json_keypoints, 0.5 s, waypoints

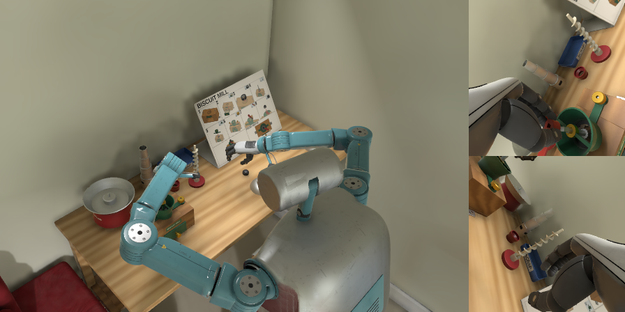R 611 -242 143, 44 0 -90, 74 57 36, 39, tips 15 20 124, 21 74 126, 4 73 125. L 631 109 202, 6 17 -98, -93 37 1, 12, tips 15 -31 124, 21 -58 125, 4 -59 125. Base. Camera -279 704 1290, 52 -55 -66, -71 -70 2
{"right": {"points": [558.5, -242.2, 250.7, 589.1, -258.8, 132.1, 632.5, -225.1, 153.2], "thumb": [15.1, 20.0, 124.3], "index": [20.8, 74.1, 125.7], "middle": [4.1, 73.5, 125.1]}, "left": {"points": [624.2, 88.4, 319.8, 616.2, 115.3, 202.0, 646.2, 103.3, 201.7], "thumb": [15.3, -31.2, 124.0], "index": [21.4, -57.8, 125.3], "middle": [4.0, -59.2, 125.0]}, "base": [0.0, 0.0, 0.000]}

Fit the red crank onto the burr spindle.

{"right": {"points": [558.9, -243.0, 250.0, 589.5, -258.8, 131.3, 633.2, -225.1, 152.9], "thumb": [15.4, 19.5, 124.3], "index": [20.7, 74.2, 125.7], "middle": [4.1, 73.4, 125.1]}, "left": {"points": [621.7, 88.6, 305.8, 621.5, 113.2, 187.9, 639.2, 104.0, 187.6], "thumb": [17.1, -49.9, 117.8], "index": [20.4, -48.0, 122.0], "middle": [4.7, -52.9, 122.1]}, "base": [-0.2, -0.7, 0.000]}
